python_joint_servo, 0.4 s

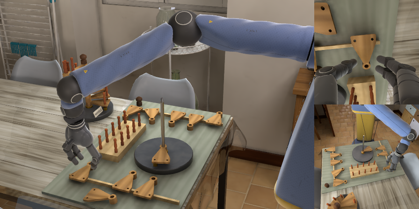R joints 98 -16 -122 54 -73 18 156, 873 226 815, 9 -17 -98, 99 11 7, 52, tips 0 -38 177, 15 37 179, -15 36 178. Torso joints 651. Base. Camera -166 1087 1735, 55 -69 -46, -79 -61 -3
arm.servo_j([1.709, -0.286, -2.138, 0.951, -1.278, 0.312, 2.715])
arm.gripper.move(0.052)
arm.move_thumb(0.000, -0.038, 0.177)
arm.move_index(0.015, 0.037, 0.179)
arm.move_middle(-0.015, 0.036, 0.178)
torso.move(0.651)
base.move(0.000, 0.000, 0.000)

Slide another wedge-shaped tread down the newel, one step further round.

arm.servo_j([1.677, -0.303, -2.154, 0.910, -1.278, 0.313, 2.697])
